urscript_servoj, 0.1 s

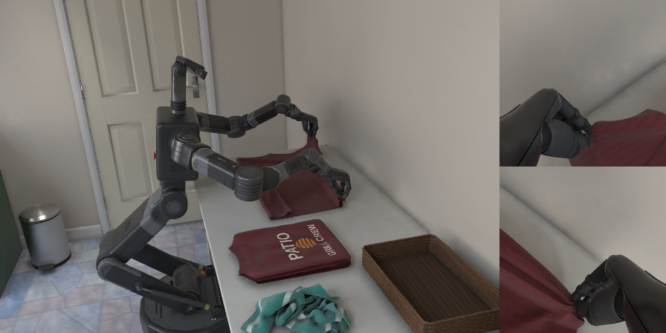R joints 80 57 -77 94 -132 53 -132, 632 -309 849, 19 0 -98, 98 1 19, 0, tips 13 39 124, 22 49 125, 2 49 126, -12 47 122, -28 49 110. L joints 71 28 -44 87 31 -81 37, 673 184 929, 20 0 -98, -98 -1 -20, 0, tips 14 -38 125, 21 -51 126, 3 -47 126, -13 -47 122, -27 -49 110. Torso joints 208. Base. Camera 22 -1891 1667, 15 91 -38, 98 -18 -7
servoj([1.4046, 0.9916, -1.3449, 1.6417, -2.3124, 0.9174, -2.3106]) # right
rq_move(255) # right
set_thumb([0.013, 0.039, 0.124]) # right
set_index([0.022, 0.049, 0.125]) # right
set_middle([0.002, 0.049, 0.126]) # right
set_ring([-0.012, 0.047, 0.122]) # right
set_little([-0.028, 0.049, 0.110]) # right
servoj([1.2400, 0.4939, -0.7673, 1.5237, 0.5412, -1.4064, 0.6490]) # left
rq_move(255) # left
set_thumb([0.014, -0.038, 0.125]) # left
set_index([0.021, -0.051, 0.126]) # left
set_middle([0.003, -0.047, 0.126]) # left
set_ring([-0.013, -0.047, 0.122]) # left
set_little([-0.027, -0.049, 0.110]) # left
set_torso([0.208])
set_base([0.000, 0.000, 0.0000])

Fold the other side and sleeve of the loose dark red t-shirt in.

servoj([1.3873, 1.0189, -1.3377, 1.6889, -2.3605, 0.9006, -2.2658]) # right
set_thumb([0.019, 0.071, 0.109]) # right
set_index([0.019, 0.031, 0.117]) # right
set_middle([0.005, 0.039, 0.120]) # right
servoj([1.2227, 0.5331, -0.7598, 1.6351, 0.5401, -1.4484, 0.6925]) # left
set_thumb([0.019, -0.073, 0.109]) # left
set_index([0.019, -0.030, 0.116]) # left
set_middle([0.005, -0.038, 0.121]) # left
